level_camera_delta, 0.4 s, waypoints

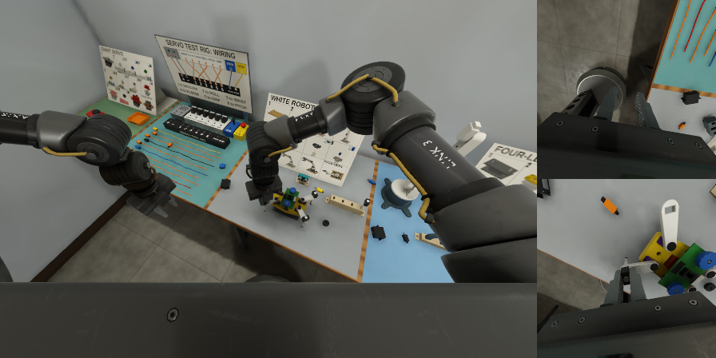R -15 585 312, -1 100 0, 94 1 34, 12. L -325 532 256, 0 100 -1, 47 0 88, 32. Base. Head 0 55. Camera 1477, 0 82 57, 100 0 0

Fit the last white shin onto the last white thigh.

R500493500500500500515 L500500500 B500500500
